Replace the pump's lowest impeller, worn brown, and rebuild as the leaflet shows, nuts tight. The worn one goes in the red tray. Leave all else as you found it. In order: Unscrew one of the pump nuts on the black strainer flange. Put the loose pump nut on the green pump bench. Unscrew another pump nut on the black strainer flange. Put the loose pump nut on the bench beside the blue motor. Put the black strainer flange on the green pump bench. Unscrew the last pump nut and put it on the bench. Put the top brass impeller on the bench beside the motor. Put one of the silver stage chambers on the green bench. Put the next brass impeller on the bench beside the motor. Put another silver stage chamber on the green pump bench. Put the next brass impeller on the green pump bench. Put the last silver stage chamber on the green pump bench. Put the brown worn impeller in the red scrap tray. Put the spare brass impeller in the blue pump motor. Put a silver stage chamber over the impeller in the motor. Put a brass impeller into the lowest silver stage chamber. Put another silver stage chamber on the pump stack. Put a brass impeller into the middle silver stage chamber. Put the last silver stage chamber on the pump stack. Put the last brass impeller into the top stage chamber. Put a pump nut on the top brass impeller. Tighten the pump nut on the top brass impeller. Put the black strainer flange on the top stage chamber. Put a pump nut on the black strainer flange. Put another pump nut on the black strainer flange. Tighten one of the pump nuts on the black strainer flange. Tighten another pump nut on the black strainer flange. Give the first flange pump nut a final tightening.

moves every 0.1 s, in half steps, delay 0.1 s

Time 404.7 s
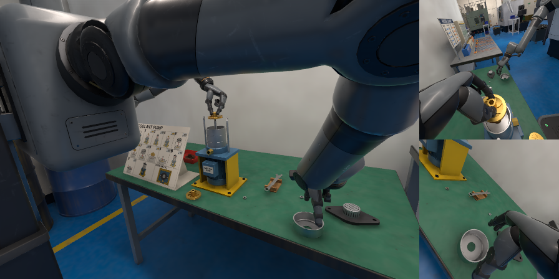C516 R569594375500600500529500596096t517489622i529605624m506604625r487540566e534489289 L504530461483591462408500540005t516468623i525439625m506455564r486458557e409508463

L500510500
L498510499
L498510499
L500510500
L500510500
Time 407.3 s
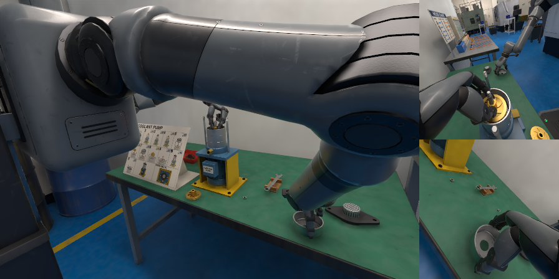C516 R566608378500600500529500596080t517498624i528595625m506595625r487540566e533504291 L504546461482591463410500544005t517469623i525439625m506455564r486458557e410514460

Rt501514501i500500501m500502500r500500498
Rt501521501i500494501m500501500r500500497
Rt500514501m500495500 Lt503487497
Ri500493501m500493500r500500497
Rr500500497
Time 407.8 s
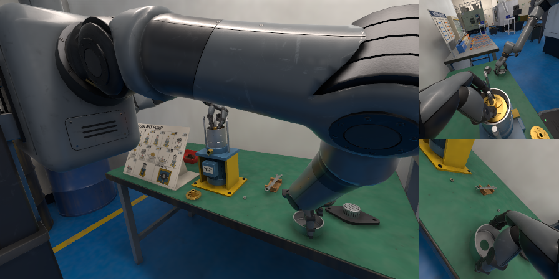C516 R566608378500600500529500596078t517502624i528596625m506597625r487540564e533504291 L504546461482591463410500544005t517469623i525439625m506455564r486458557e410514460

L500500500
Rr500500497
hold
hold
Rr500501498
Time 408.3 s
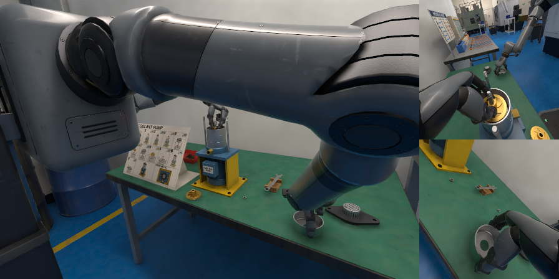C516 R566608378500600500529500596078t517501624i528595625m506596625r487540559e533504291 L504546461482591463410500544005t517469624i525439625m506455564r486458557e410514460

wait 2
R500480500r500501499 Lt501493498i500507498
R498456499500502500500 Lt500501500i500501500
R499428502 Li500499500
R496412502500504500500 Lt500501500i500498500
R495396509500506500500 Lt500501500i500498500
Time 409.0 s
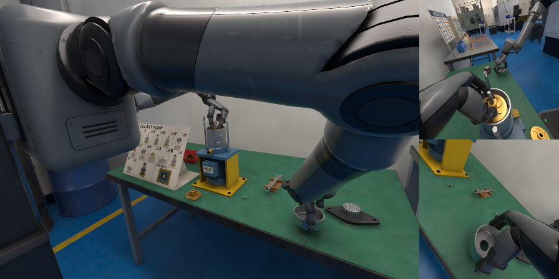C516 R566600377500600500530500595078t516501624i528595625m506595625r487542557e533497289 L504546461482591463410500544008t517471624i525438625m506455564r486458557e410514460

R489394510500506500500 L499496502t500502500i500497500
R488392516500506500500 L498474499t500503500
R483394520499506502500 L498448499m500500502r500501502
R477396526499506502500 L498428499t500501500i500499500m500501505r500501505
R474398531500506500500 L495422497500498500500m500500506r500501505e496464514
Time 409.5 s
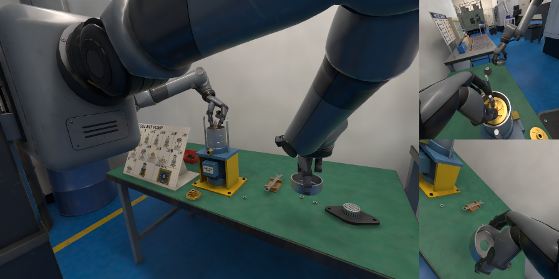C516 R564572381500600500536500593078t516501624i528595625m506595625r487542557e531475287 L504541461482591463410500544012t517474624i525435625m506455564r487458557e410512461

R470402538500506500500 L475434483500478500500m500500506r500501506e449490518
R464406544500506500500 L450456467500456500500m500500506r500501505e400520518
R457412551500506500500 L429486454498440499500r500501504
R453418558500506500500 L422508447498434499500m500500503
R450426563500506500500 L427526446498432499500r500500501
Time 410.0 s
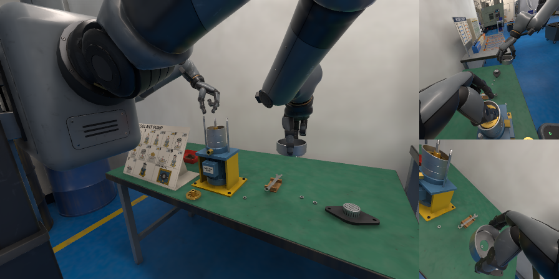C516 R555546392500600500541500591078t516501624i528595625m506595625r487542557e528463288 L495527455493591460401500517012t517474624i525434625m506456573r487460565e391512465

R449434567500506500500e536554529 L435540446500432500500m500500501r500500501
R448444574500506500500e547572545 L441552450499432502500
R446454573500506500500e548574567 L448558454497436501500
R456468557 L462548470498452499500
R470480541500502500500 L478536482501470498500e481556455
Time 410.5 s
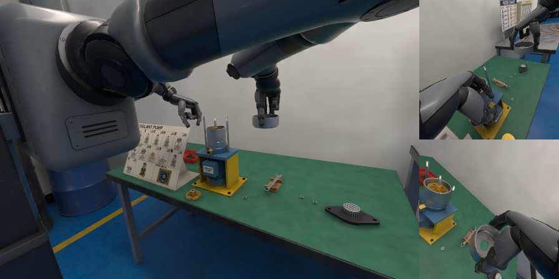C516 R541530411500600500547500588078t516501624i528595625m506595625r487542557e538479298 L479538441518591464411500454012t517474624i525434625m506456575r487460567e360520456

R479486530500502500500 L486532484500476500500e507598431
R480488525501502498500 L489530484500478500500e531640385
R477490526 L487530487500478500500e542640355
R472486534500502500500 L482540487499470502500e529600356
R457482556500504500500t502512501i500495501r500501499 L477568484501456503500e494556376
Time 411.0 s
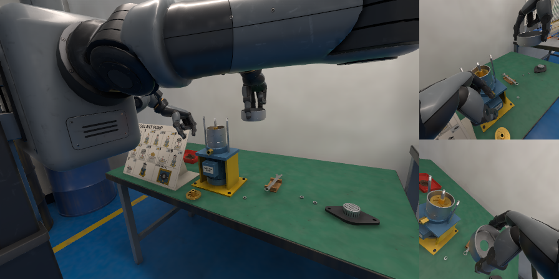C516 R534526420500600500549500587078t516501624i528595625m506595625r487542557e543486309 L474546438529591469425501433012t517474624i525434625m506456575r487460567e362547432

R443482578500506500500 L474592482501446503500
R435486587 L475602483502444501500
R432488588501504498500 L482604484502446501500
R434492584501506498500 L486604484500448500500e490508417
R437496583 L491602485500452500500e501504430
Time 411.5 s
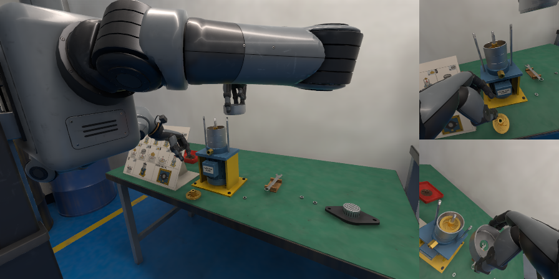C516 R519523440500600499552501585078t517501624i528596625m506595625r486543556e545495338 L468569434539591485465500406012t517474624i525434625m506456575r487460567e357556402

R439498580503504499500 L495598490502458501500e511504441
R444500572503504499500 L496586495502464501500e517504454
R459508552501504498500 L498566496500472500500e517506468
R476512532 L499542497500482500500e513504482
R490506513502502501500t500511500 L499518497500492500500
